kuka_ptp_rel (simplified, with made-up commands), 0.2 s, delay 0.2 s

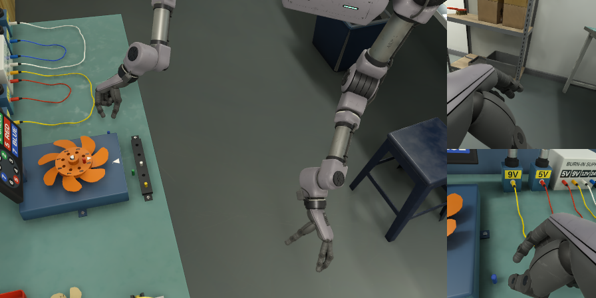R joints -45 49 102 -7 -48 144, 275 -576 868, 45 11 -89, 0 -99 -13, 7, tips 15 31 125, 22 62 126, 5 44 74, -11 40 66, -27 37 59. L joints -1 -11 71 117 24 -61, 511 121 751, 63 -32 -71, -49 -87 -4, 96, tips 15 12 123, 26 -105 124, 5 -106 125, -16 -106 122, -40 -102 103. Torso joints 568. Base. Camera 1168 -57 1978, -61 -9 -78, -25 96 8

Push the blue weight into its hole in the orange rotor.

R: PTP_REL {A1 0.02, A2 -0.11, A3 0.01, A4 -0.06, A5 0.06, A6 -0.10}
R: GRIP(7.4)
L: PTP_REL {A1 -0.01, A2 0.05, A3 0.04, A4 0.09, A5 0.00, A6 -0.06}
